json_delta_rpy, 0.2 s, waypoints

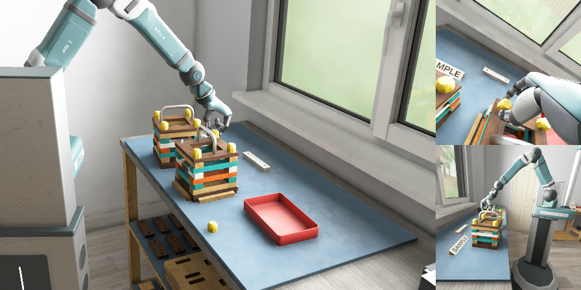R 323 -486 177, 13 14 -98, 21 -97 -11, 10, tips 13 29 124, 19 64 124, 6 43 69. Base. Camera -1079 -396 714, 92 -7 -38, -6 -100 3

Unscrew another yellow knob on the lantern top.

{"arm": {"position": {"x": 2.5, "y": -0.8, "z": 1.2}, "rotation": {"roll": -3.1, "pitch": 14.3, "yaw": 25.5}, "grip": 0.00, "thumb": {"thumb_x": 3.8, "thumb_y": 22.2, "thumb_z": -7.9}, "index": {"index_x": 0.2, "index_y": -20.5, "index_z": -8.5}, "middle": {"middle_x": 0.0, "middle_y": 0.1, "middle_z": -2.0}}, "base": {"forward": 0.1, "left": 0.0, "turn_left": 0.0}}
